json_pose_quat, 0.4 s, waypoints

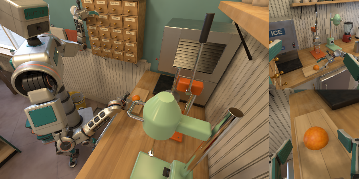R 600 -282 54, 74 53 -42, 58 -82 0, 112. L 424 226 564, 35 -93 -7, -90 -32 -29, 144. Camera 307 -945 752, 31 70 -64, 92 -39 2
{"right": {"position": [0.600, -0.282, 0.054], "rotation": [0.164, -0.804, -0.255, -0.512], "gripper": 0.112}, "left": {"position": [0.424, 0.226, 0.564], "rotation": [0.300, 0.534, -0.500, 0.612], "gripper": 0.144}}

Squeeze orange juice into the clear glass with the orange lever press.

{"right": {"position": [0.625, -0.264, 0.035], "rotation": [0.161, -0.805, -0.253, -0.512]}}
